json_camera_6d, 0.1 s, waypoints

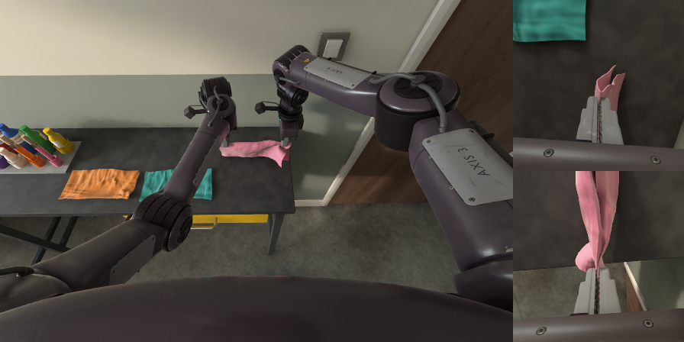R 95 -99 765, 0 53 85, -1 -85 53, 2. L -105 -97 763, 0 53 85, 0 -85 53, 2. Base. Head 0 57. Camera 1569, 0 -53 -85
{"right": {"position": [0.095, -0.099, 0.765], "rotation": [-1.000, 0.007, -0.008, -0.010, -0.845, 0.534], "gripper": 0.002}, "left": {"position": [-0.105, -0.097, 0.763], "rotation": [-1.000, 0.004, -0.003, -0.005, -0.846, 0.534], "gripper": 0.002}, "base": [0.000, 0.000, 0.000], "head": [0.000, 1.002]}

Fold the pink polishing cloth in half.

{"right": {"position": [0.095, -0.116, 0.755], "rotation": [-1.000, 0.010, -0.002, -0.009, -0.848, 0.530], "gripper": 0.000}, "left": {"position": [-0.105, -0.113, 0.753], "rotation": [-1.000, 0.008, -0.008, -0.011, -0.849, 0.529], "gripper": 0.000}, "base": [0.000, 0.000, 0.000], "head": [0.016, 0.999]}
